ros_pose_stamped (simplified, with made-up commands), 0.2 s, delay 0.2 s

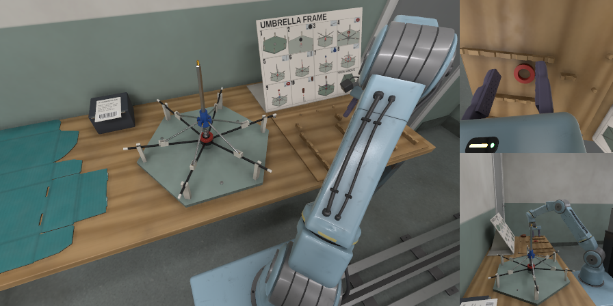R 413 -372 828, -10 33 -94, 96 28 0, 50. Base. Camera 14 159 1267, 63 -22 -75, -33 -95 0
pose: {position: {x: 0.4134, y: -0.3717, z: 0.8282}, orientation: {x: -0.589, y: -0.789, z: -0.105, w: 0.141}}
gripper: {position: 0.0500}
base: {forward: 0.0000, left: 0.0000, turn_left: 0.000}

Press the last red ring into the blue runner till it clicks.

pose: {position: {x: 0.4047, y: -0.4228, z: 0.8168}, orientation: {x: -0.749, y: -0.619, z: -0.181, w: 0.151}}
base: {forward: 0.0000, left: -0.0002, turn_left: 0.000}
